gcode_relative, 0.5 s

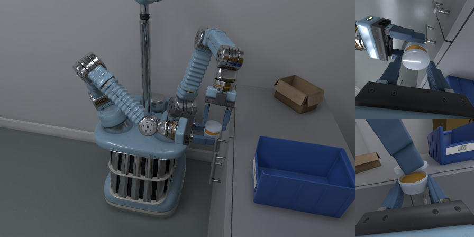R 389 360 18, 0 100 0, 100 0 0, 53. L 395 362 72, 34 -7 -94, 0 100 -8, 59. Camera 1114 349 621, -79 -12 -60, -19 98 4

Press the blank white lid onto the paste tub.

T1 G91 G1 X-0.1 Y0.1 Z0.0 A0.0 B0.0 C0.0 S42.7
T2 G91 G1 X-0.4 Y1.1 Z-11.9 A0.0 B0.0 C0.0 S48.7
